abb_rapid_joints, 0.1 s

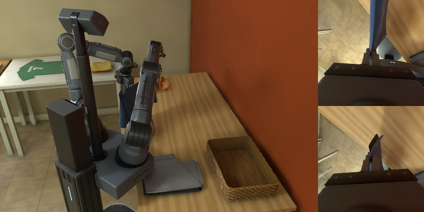R joints -37 67 -6 31 1 84 36, 569 166 298, 1 26 -97, -3 -97 -26, 7. L joints -13 9 18 115 -33 79 42, 337 173 298, 1 26 -97, -3 -97 -26, 7. Torso joints 539. Base. Camera -739 -994 1111, 66 55 -50, 63 -78 -3
T_ROB_R: MoveAbsJ [-37.3,67.0,-6.3,31.4,1.1,84.2,36.4], vmax, fine, tool0;
T_ROB_R: g_MoveTo 7.2;
T_ROB_L: MoveAbsJ [-13.3,9.1,17.7,114.7,-33.3,78.7,42.4], vmax, fine, tool0;
T_ROB_L: g_MoveTo 7.1;
Set_torso [538.8];
Set_base [0.0,0.0,0.0];

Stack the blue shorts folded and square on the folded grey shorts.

T_ROB_R: MoveAbsJ [-37.3,66.6,-6.3,31.9,1.1,83.9,36.3], vmax, fine, tool0;
T_ROB_R: g_MoveTo 5.2;
T_ROB_L: MoveAbsJ [-13.4,9.0,17.8,114.7,-33.3,78.8,42.6], vmax, fine, tool0;
T_ROB_L: g_MoveTo 6.6;
Set_base [-8.2,-1.5,-2.4];
